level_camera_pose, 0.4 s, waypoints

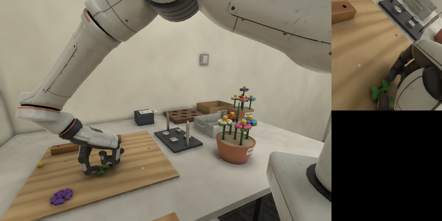R -225 352 473, 1 100 0, 77 0 63, 15, tips 24 40 154, 24 92 157, 9 62 95, -14 58 85, -30 57 77. Base. Camera 365, 0 27 96, 100 1 0
R444588368501600500577500563015t500500500i500500500m500500500r500500500l500500500 B500500500

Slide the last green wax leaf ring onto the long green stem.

R450574370500600500577500563000t500503499i501497498r500501499l501500500
